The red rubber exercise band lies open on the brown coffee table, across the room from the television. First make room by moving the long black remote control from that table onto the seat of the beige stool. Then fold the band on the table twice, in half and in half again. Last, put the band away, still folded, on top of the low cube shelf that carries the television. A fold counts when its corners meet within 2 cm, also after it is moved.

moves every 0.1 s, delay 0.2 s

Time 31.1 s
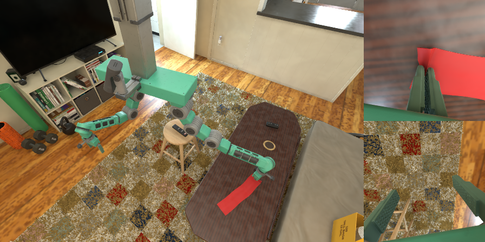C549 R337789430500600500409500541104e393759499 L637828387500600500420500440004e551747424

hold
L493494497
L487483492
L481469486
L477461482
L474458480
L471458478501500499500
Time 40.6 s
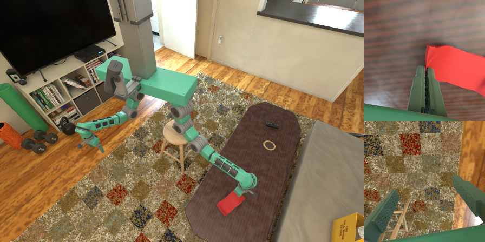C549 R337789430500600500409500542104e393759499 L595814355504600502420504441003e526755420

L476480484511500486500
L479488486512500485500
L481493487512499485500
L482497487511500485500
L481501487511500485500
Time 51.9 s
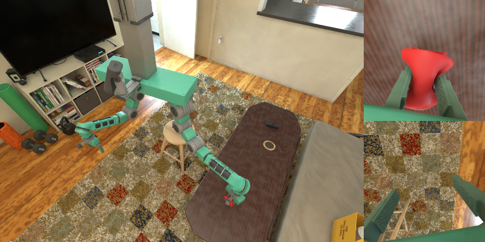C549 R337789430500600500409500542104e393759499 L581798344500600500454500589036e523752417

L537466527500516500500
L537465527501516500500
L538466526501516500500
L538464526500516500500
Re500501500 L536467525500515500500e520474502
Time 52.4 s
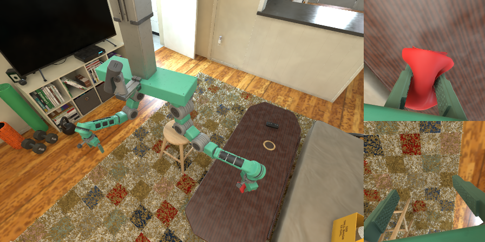C549 R337789430500600500409500542104e393759499 L597782356500600500478500598036e530746417

L532470523500514500500
L526476519501512500500
L519483514500509500500
L511489508500505499500
hold
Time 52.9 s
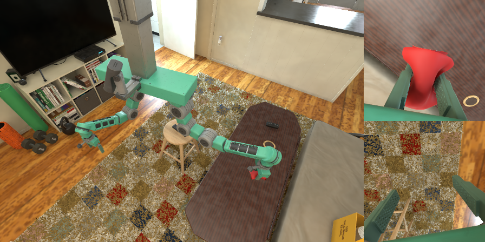C549 R337789430500600500409500541104e392759499 L615766369499600500505500600036e542734418

hold
L500500500
hold
L501500500
B497496495
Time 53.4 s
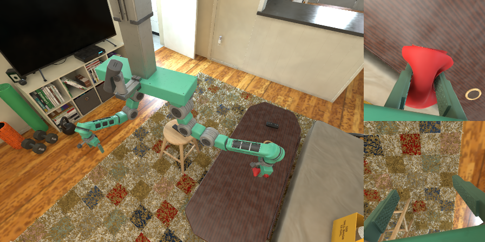C549 R337789430500600500409500541104e392759499 L617764370500600500508500600036e543733418

B492488486
B486479474
B480470464
B474463455
B469457447
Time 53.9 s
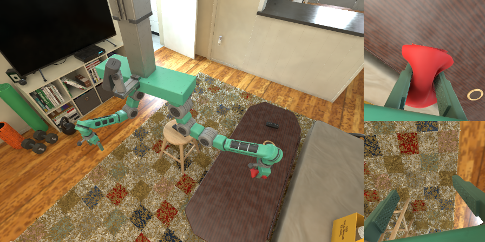C549 R332789441500600500411500546104e390759510 L609763367500600500513500599036e534733420

B464452439
B461448433
B459445430
B457443428
B457443428
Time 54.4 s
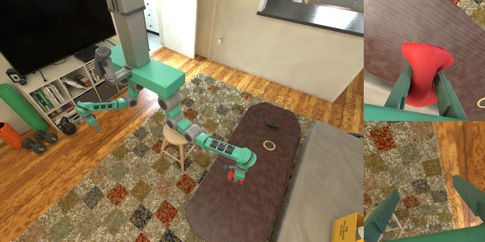C549 R314789492500600500423500564104e386759549 L570764362500600500533500594036e507733429

B458444428
B460446431
B462450436
B466455443
B471460450
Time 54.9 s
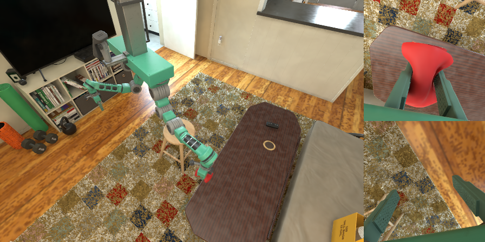C549 R308789557500600500441500581104e392759593 L523764367500600500556500583036e479733447

B477467458
B482474468
L499499497500500501500 B488483479
L501498497 B494491489
B499495493
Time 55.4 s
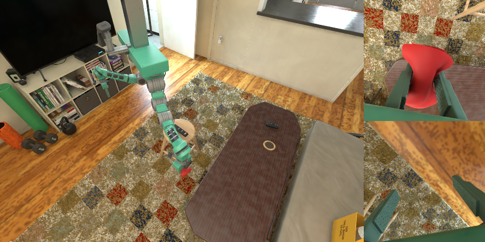C549 R313789597500600500455500589104e400759617 L495764376500600500568500573036e466733460

B502489488
B503479477
B502467465
B502457454
B502449446
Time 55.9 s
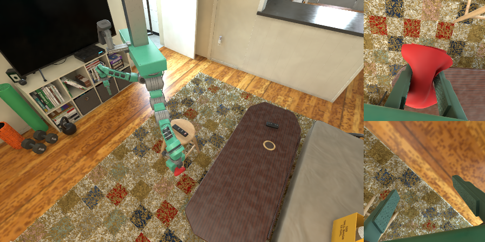C549 R313789607500600500460500592104e400759625 L483763376500600500572501569036e456733464

B503442438
B503436431
B503432427
B502430425
B502429424
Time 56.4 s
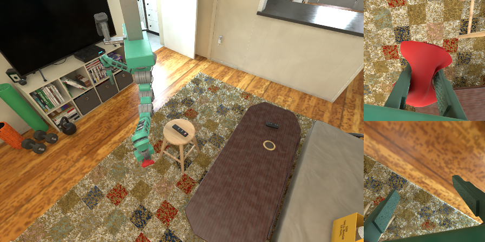C549 R312789651500600500478500597104e400759649 L435763392500600500584500554036e427733481

B502431425
B502432427
B502437432
B503443438
B503451446
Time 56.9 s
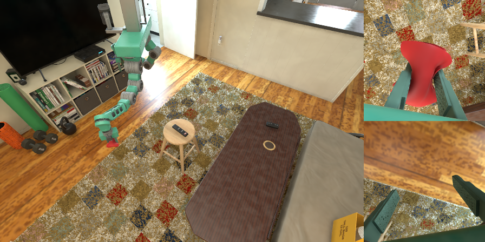C549 R326789716500600500507500600104e412759691 L368764433500600500596500527036e384733523

B502459456
B502468466
B502479477
B501490488
B503495493
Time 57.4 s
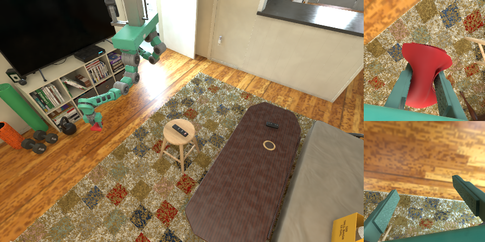C549 R343789751500600500524500597104e421759709 L337764464500600500599500511036e369733547

B508493489
B516486478
B523477466
B530469456
B536463447
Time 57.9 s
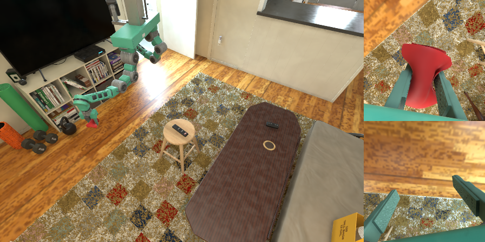C549 R346790758500600500529500596104e421759715 L325763472500600500600500505036e359733556

B541457439
B544454434
B546451431
B548449428
B549448425
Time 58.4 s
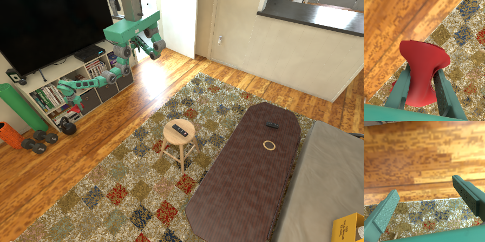C549 R355789795500600500548500588104e420759737 L275764519500600500599500485036e325733596

B548449426
B547451429
B545453434
B540458440
B535463447
